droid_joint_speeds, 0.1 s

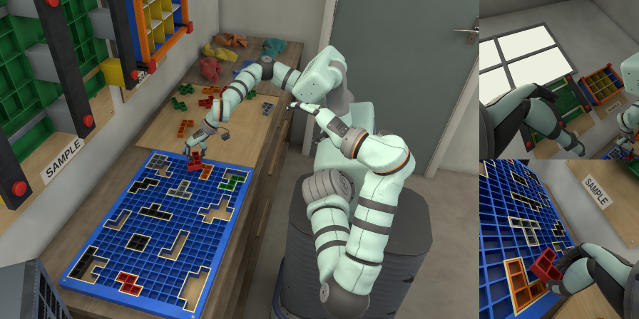R joints 112 47 -84 102 88 -69 78, 574 12 78, -1 0 -100, 87 50 -1, 19, tips 13 23 104, 17 54 105, 3 55 105. L joints 157 133 -37 130 156 -92 79, 197 266 474, 66 -48 -58, -63 7 -77, 81, tips 13 10 103, 18 -89 104, 3 -90 105. Torso joints 122. Base. Camera 155 967 954, 20 -73 -65, -96 -27 2

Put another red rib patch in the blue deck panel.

[0.22, -0.66, -0.17, -0.72, 0.11, -0.36, 0.78, 0.94, 0.000, 0.000, 0.000, 0.000, 0.000, 0.000, 0.000, 0.000, 0.000, 0.00, 0.00, -0.01, 0.01, 0.00, 0.01, 0.00, 0.00, 0.000, 0.000, 0.000, 0.000, 0.000, 0.000, 0.000, 0.000, 0.000, 0.003, 0.000, 0.000, 0.00]
